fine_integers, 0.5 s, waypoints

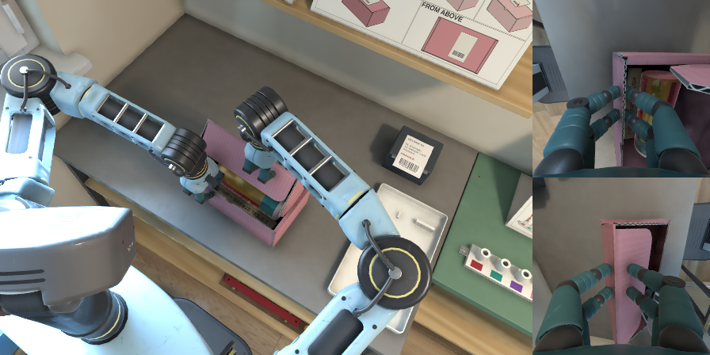R 464 -4 228, 20 0 -98, -98 2 -20, 19, tips 19 -20 130, 19 15 129, -19 15 129, -19 -20 130. L 392 120 91, 19 0 -98, 98 -2 19, 0, tips 19 6 130, 19 -7 130, -19 -7 130, -19 5 130. Base. Camera 89 -206 940, 42 23 -88, 56 -83 5
46428,-360,22845,-20960,21304,-2142,1882,1886,-1992,12987,1857,1510,12903,-1857,1477,12918,-1857,-1954,12993,39205,12005,9129,21463,20986,1972,0,1900,567,12991,1857,-707,13013,-1857,-737,13018,-1857,542,12992,0,0,0

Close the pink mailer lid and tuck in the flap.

46504,-414,22694,-20969,21293,-2181,4768,1887,-2951,13124,1857,3479,13118,-1857,3502,13116,-1857,-3378,13109,39220,11996,9233,21414,20997,2012,0,1895,-1590,11642,1857,2492,10809,-1857,2535,10714,-1857,-2491,10736,-2,-8,0
